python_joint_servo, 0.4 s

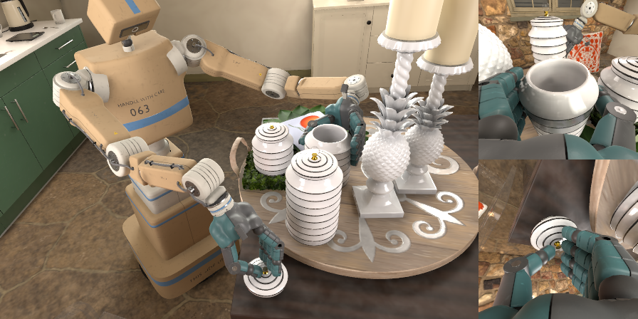R joints 75 8 41 18 -76 -63, 849 -79 84, 48 18 -86, 15 95 28, 10, tips 0 -19 178, 43 17 183, 14 17 183, -14 17 183, -43 17 182. L joints 47 47 52 112 -85 14, 708 324 174, 36 -89 -27, -93 -37 0, 136, tips 0 83 180, 43 -79 183, 14 -79 183, -14 -79 183, -43 -78 183. Torso joints 349. Camera 1268 -374 802, -67 43 -60, 60 79 -10
right.servo_j([1.303, 0.142, 0.710, 0.306, -1.331, -1.096])
right.gripper.move(0.010)
right.move_thumb(0.000, -0.019, 0.178)
right.move_index(0.043, 0.017, 0.183)
right.move_middle(0.014, 0.017, 0.183)
right.move_ring(-0.014, 0.017, 0.183)
right.move_little(-0.043, 0.017, 0.182)
left.servo_j([0.827, 0.824, 0.908, 1.949, -1.492, 0.238])
left.gripper.move(0.136)
left.move_thumb(0.000, 0.083, 0.180)
left.move_index(0.043, -0.079, 0.183)
left.move_middle(0.014, -0.079, 0.183)
left.move_ring(-0.014, -0.079, 0.183)
left.move_little(-0.043, -0.078, 0.183)
torso.move(0.349)

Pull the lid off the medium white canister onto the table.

right.servo_j([1.283, 0.134, 0.698, 0.300, -1.298, -1.102])
right.gripper.move(0.000)
right.move_thumb(0.000, 0.004, 0.167)
right.move_index(0.043, 0.008, 0.179)
right.move_middle(0.014, 0.005, 0.178)
right.move_ring(-0.014, 0.005, 0.178)
right.move_little(-0.043, 0.008, 0.179)
left.servo_j([0.830, 0.820, 0.901, 1.946, -1.494, 0.236])
left.gripper.move(0.121)
left.move_thumb(0.000, 0.048, 0.184)
left.move_index(0.043, -0.063, 0.185)
left.move_middle(0.014, -0.062, 0.186)
left.move_ring(-0.014, -0.062, 0.186)
left.move_little(-0.043, -0.062, 0.186)
